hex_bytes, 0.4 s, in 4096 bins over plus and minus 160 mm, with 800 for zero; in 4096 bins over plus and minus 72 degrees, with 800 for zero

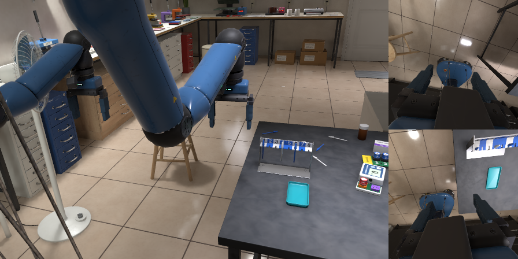R 88 369 836, 0 100 0, 97 0 -22, 94. L -344 371 942, 0 100 0, 97 0 -22, 94. Base. Camera 581, -2 42 91, 100 4 0

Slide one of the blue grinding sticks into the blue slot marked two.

80080080080080080000080080080080080080000087C8177FF
